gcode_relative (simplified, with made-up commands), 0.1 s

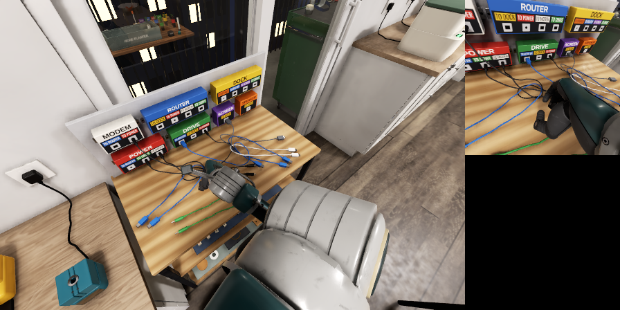R 396 -265 90, 38 27 -89, 55 -83 -2, 10, tips 18 30 107, 18 65 107, 6 43 74, -10 40 66, -21 39 60. Base. Head -52 52. Camera 97 -63 672, 39 -48 -78, -78 -62 0

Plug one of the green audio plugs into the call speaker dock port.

G91 G1 X-8.2 Y15.7 Z-2.8 A-0.1 B0.0 C4.1 S9.6
